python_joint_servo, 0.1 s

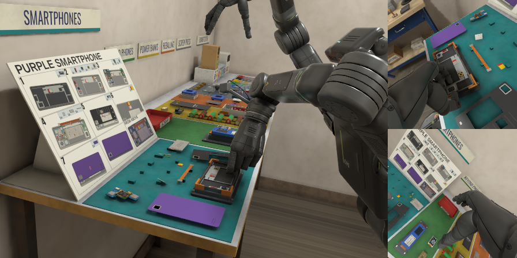R joints 160 23 -85 66 -82 105 -136, 529 -131 341, 0 0 -100, 100 0 0, 96, tips 15 -12 123, 21 106 124, 4 106 125, -13 107 122, -28 104 102. L joints 149 24 -113 112 102 -95 159, 498 113 18, 17 -21 -96, -23 -96 17, 12, tips 18 -28 106, 18 -64 108, 6 -45 65, -10 -42 58, -22 -41 52. Torso joints 95. Base. Camera 601 900 386, 0 -95 -32, -100 -3 9
right.servo_j([2.787, 0.406, -1.490, 1.146, -1.430, 1.828, -2.373])
right.gripper.move(0.096)
right.move_thumb(0.015, -0.012, 0.123)
right.move_index(0.021, 0.106, 0.124)
right.move_middle(0.004, 0.106, 0.125)
right.move_ring(-0.013, 0.107, 0.122)
right.move_little(-0.028, 0.104, 0.102)
left.servo_j([2.606, 0.415, -1.968, 1.955, 1.789, -1.651, 2.784])
left.gripper.move(0.012)
left.move_thumb(0.018, -0.028, 0.106)
left.move_index(0.018, -0.064, 0.108)
left.move_middle(0.006, -0.045, 0.065)
left.move_ring(-0.010, -0.042, 0.058)
left.move_little(-0.022, -0.041, 0.052)
torso.move(0.095)
base.move(0.000, 0.000, 0.000)

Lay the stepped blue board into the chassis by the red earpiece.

left.servo_j([2.617, 0.430, -1.962, 1.939, 1.778, -1.662, 2.724])
left.gripper.move(0.013)
left.move_thumb(0.018, -0.026, 0.107)
left.move_index(0.017, -0.066, 0.108)
left.move_little(-0.021, -0.040, 0.052)
